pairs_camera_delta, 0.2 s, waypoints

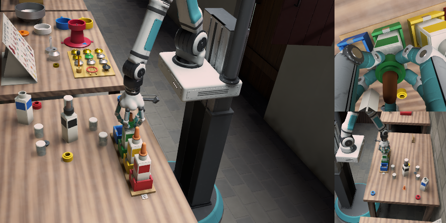R -155 44 1524, -11 82 57, -77 28 -57, 38, tips 0 -26 146, 25 -9 145, 16 22 146, -15 22 146, -25 -8 146. Base. Camera 1093, 11 -82 -56

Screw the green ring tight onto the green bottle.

position x=-1 y=+1 z=+1 rotation rx=-2.8 ry=+21.3 rz=+14.6 grip=-15 thumb thumb_x=+0 thumb_y=+14 thumb_z=-7 index index_x=-18 index_y=+7 index_z=-9 middle middle_x=-13 middle_y=-16 middle_z=-10 ring ring_x=+12 ring_y=-18 ring_z=-10 little little_x=+21 little_y=+6 little_z=-10 | base forward=+0 left=+0 turn_left=+0.0
